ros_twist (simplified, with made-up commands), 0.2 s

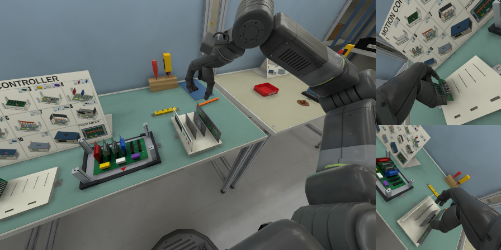R 441 -219 271, 0 0 -100, 94 34 0, 46, tips 15 16 124, 24 77 125, 6 78 125, -10 40 66, -21 40 60. L 479 455 78, 0 16 -99, -100 0 0, 31, tips 15 -15 124, 15 -79 126, 6 -43 74, -10 -40 66, -21 -39 60. Base. Camera 98 -31 503, 65 -29 -70, -38 -92 2

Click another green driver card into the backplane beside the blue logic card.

right_twist: {linear: {x: 0.000, y: 0.000, z: 0.000}, angular: {x: 0.00, y: 0.00, z: 0.00}}
right_gripper: {position: 0.046}
right_thumb: {thumb_x: 0.000, thumb_y: 0.000, thumb_z: 0.000}
right_index: {index_x: 0.000, index_y: 0.000, index_z: 0.000}
right_middle: {middle_x: 0.000, middle_y: 0.000, middle_z: 0.000}
right_ring: {ring_x: 0.000, ring_y: 0.000, ring_z: 0.000}
right_little: {little_x: 0.000, little_y: 0.000, little_z: 0.000}
left_twist: {linear: {x: 0.000, y: -0.001, z: -0.013}, angular: {x: 0.00, y: 0.00, z: 0.00}}
left_gripper: {position: 0.031}
left_thumb: {thumb_x: 0.000, thumb_y: 0.000, thumb_z: 0.000}
left_index: {index_x: 0.000, index_y: 0.000, index_z: 0.000}
left_middle: {middle_x: 0.000, middle_y: 0.000, middle_z: 0.000}
left_ring: {ring_x: 0.000, ring_y: 0.000, ring_z: 0.000}
left_little: {little_x: 0.000, little_y: 0.000, little_z: 0.000}
cmd_vel: {linear: {x: 0.000, y: 0.000}, angular: {z: 0.00}}
